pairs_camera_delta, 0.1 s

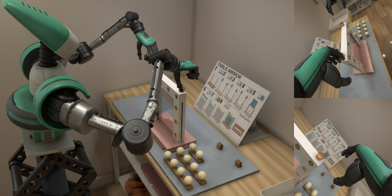R 170 -63 1420, 31 78 55, 67 -59 46, 75, tips 15 4 125, 23 92 126, 6 95 125, -10 40 66, -22 39 60. L -8 -196 1714, 1 88 47, -72 -32 62, 56, tips 15 -11 124, 21 -83 125, 4 -82 125, -13 -83 122, -27 -86 109. Base. Camera 1026, -2 -87 -49

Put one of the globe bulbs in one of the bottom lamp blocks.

R: position x=+11 y=+57 z=+20 rotation rx=-3.2 ry=-0.9 rz=+1.0 grip=-17 thumb thumb_x=+0 thumb_y=+8 thumb_z=+0 index index_x=+1 index_y=-8 index_z=+0 middle middle_x=+0 middle_y=-12 middle_z=+0 ring ring_x=+0 ring_y=+0 ring_z=+1 little little_x=+0 little_y=+0 little_z=+0 | L: position x=+26 y=+15 z=-35 rotation rx=-3.0 ry=-14.7 rz=-8.0 grip=+2 thumb thumb_x=+0 thumb_y=+1 thumb_z=+0 index index_x=+0 index_y=-1 index_z=+0 middle middle_x=+0 middle_y=-1 middle_z=+0 ring ring_x=+0 ring_y=-1 ring_z=+0 little little_x=+0 little_y=+0 little_z=+0 | base forward=+0 left=+0 turn_left=+0.0
